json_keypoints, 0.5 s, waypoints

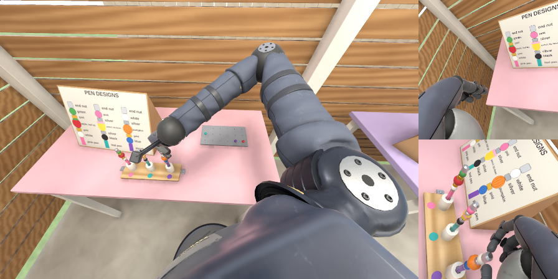R 459 -60 158, -1 -1 -100, 97 22 -1, 9, tips 17 30 107, 19 63 108, 7 45 64, -10 42 56, -22 42 51. L 444 354 441, 0 0 -100, -100 0 0, 96, tips 15 12 123, 21 -106 124, 4 -106 125, -13 -107 122, -28 -104 102. Base. Head -34 52. Camera 112 -42 620, 51 -35 -79, -56 -83 0
{"right": {"points": [459.8, -58.6, 278.0, 444.6, -62.8, 158.2, 473.1, -56.3, 157.9], "thumb": [16.8, 29.7, 106.6], "index": [19.0, 63.1, 107.9], "middle": [6.5, 44.8, 64.0], "ring": [-10.1, 42.3, 56.3], "little": [-21.9, 41.6, 50.7]}, "left": {"points": [444.5, 353.9, 561.2, 386.4, 353.7, 441.3, 502.4, 353.8, 441.2], "thumb": [15.1, 12.0, 123.1], "index": [21.1, -105.7, 124.2], "middle": [4.0, -106.2, 125.3], "ring": [-12.5, -106.9, 121.5], "little": [-28.1, -104.4, 102.2]}, "base": [0.0, 0.0, 0.000], "head": [-0.595, 0.904]}

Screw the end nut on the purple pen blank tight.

{"right": {"points": [461.3, -57.0, 278.9, 453.1, -70.0, 159.0, 468.1, -45.8, 158.8], "thumb": [17.8, 30.7, 106.6], "index": [18.0, 63.9, 107.9], "middle": [6.5, 44.0, 74.4], "ring": [-10.0, 40.8, 63.3], "little": [-20.7, 39.6, 59.2]}, "left": {"points": [444.7, 353.9, 561.5, 386.6, 353.7, 441.5, 502.6, 353.8, 441.4]}}
